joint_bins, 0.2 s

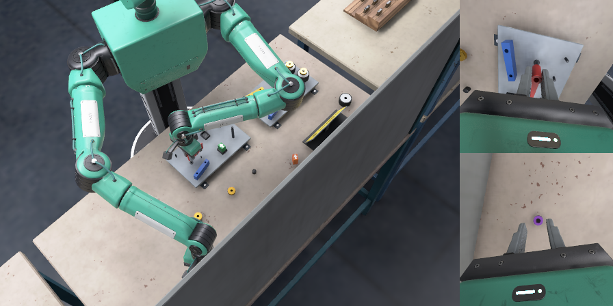R joints 93 20 -110 57 -93 71 -97, 808 -223 926, 21 -18 -96, -69 -72 -2, 36. L joints 81 9 -90 112 81 -92 31, 405 -73 948, 1 1 -100, -95 -31 -1, 17. Torso joints 647. Camera 1210 -255 2420, -44 19 -88, 48 87 -6

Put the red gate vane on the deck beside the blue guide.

128 128 128 128 128 128 128 82 127 128 127 128 127 129 128 29 128
